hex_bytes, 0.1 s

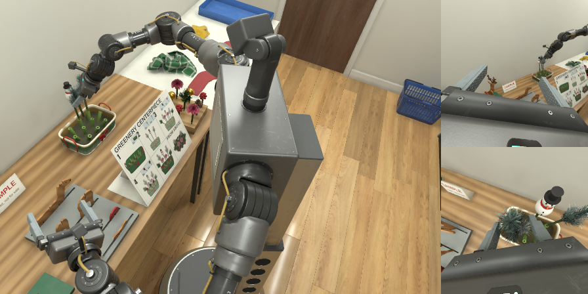R -452 1036 1169, -56 82 -6, -19 -6 98, 60. L -276 781 477, -61 7 79, 76 30 57, 110. Base. Camera 1295, 10 72 68, 99 -14 0

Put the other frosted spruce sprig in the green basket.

8CB80B8B17CD79785782E800800800800800800000800800800
